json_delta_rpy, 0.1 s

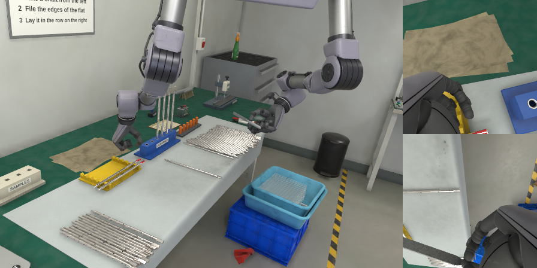R 119 -80 244, -21 98 0, -21 -4 -98, 0, tips 16 34 109, 21 52 110, 5 45 62, -12 43 55, -28 40 51. L 251 318 80, 2 -57 -82, -43 -75 51, 9, tips 15 -29 109, 22 -63 110, 5 -44 74, -11 -40 66, -27 -38 59. Base. Camera -938 417 646, 89 -27 -38, -24 -96 11

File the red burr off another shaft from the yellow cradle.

{"left": {"position": {"x": -4.8, "y": 3.3, "z": -3.1}, "rotation": {"roll": 2.6, "pitch": 2.7, "yaw": -0.5}, "grip": 0.09}}
